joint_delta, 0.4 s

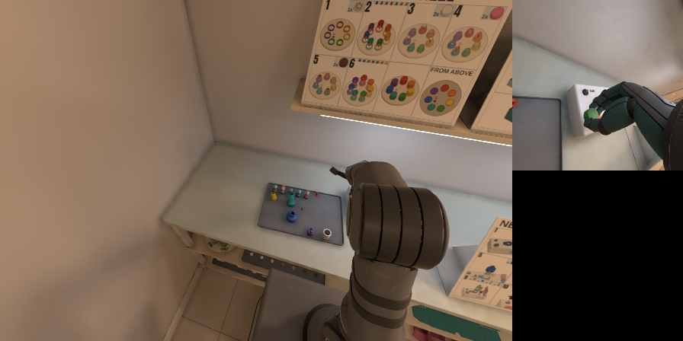R joints -42 20 -45 117 -27 22 65, 502 -50 156, 0 0 -100, 77 -64 0, 16, tips 14 24 104, 21 53 105, 5 53 105. Torso joints 584. Base. Head 17 49. Camera 14 182 734, 63 19 -75, 29 -96 0

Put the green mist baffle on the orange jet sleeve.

R836564678333654502215486t502515496i498492497m500493497 B500500500
